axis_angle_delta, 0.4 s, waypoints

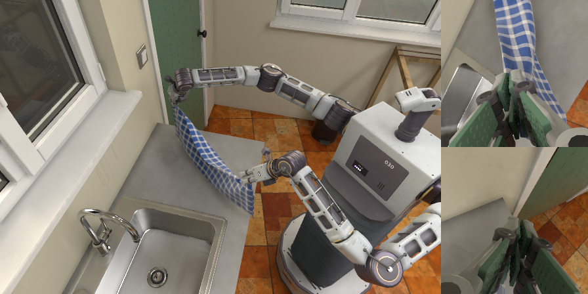R 581 -794 1163, 5 -54 -84, -100 -7 -2, 2. L 540 -236 1163, 32 -55 -77, -94 -6 -34, 2. Camera 974 276 2090, -35 -56 -75, -85 52 1

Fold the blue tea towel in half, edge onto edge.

right position: -6.7 1.7 0.0; rotation: 0.27 -0.16 -0.95 14.9; gripper: 0.0
left position: 7.1 1.0 -0.2; rotation: 0.05 -0.64 -0.77 17.0; gripper: 0.5
